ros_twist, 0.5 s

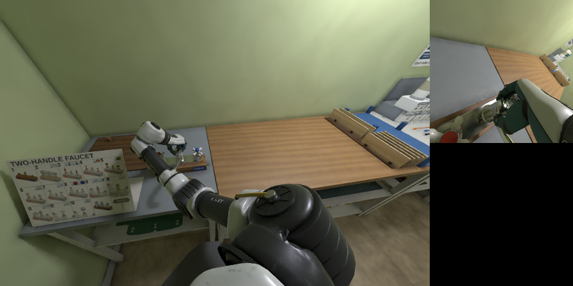R 559 -334 141, 0 0 -100, -2 -100 0, 28, tips 13 25 124, 25 67 125, 7 70 125, -10 43 56, -22 42 51. Base. Head -48 42. Camera 51 -66 689, 49 -55 -67, -74 -67 0

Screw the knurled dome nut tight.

twist: {linear: {x: -0.002, y: 0.000, z: 0.001}, angular: {x: -0.02, y: 0.00, z: -0.42}}
gripper: {position: 0.012}
thumb: {thumb_x: 0.004, thumb_y: -0.002, thumb_z: 0.000}
index: {index_x: 0.000, index_y: 0.000, index_z: 0.000}
middle: {middle_x: 0.000, middle_y: 0.000, middle_z: 0.000}
ring: {ring_x: 0.000, ring_y: 0.000, ring_z: 0.000}
little: {little_x: 0.000, little_y: 0.000, little_z: 0.000}
cmd_vel: {linear: {x: 0.000, y: 0.000}, angular: {z: 0.000}}
head: {pan: 0.00, tilt: 0.00}
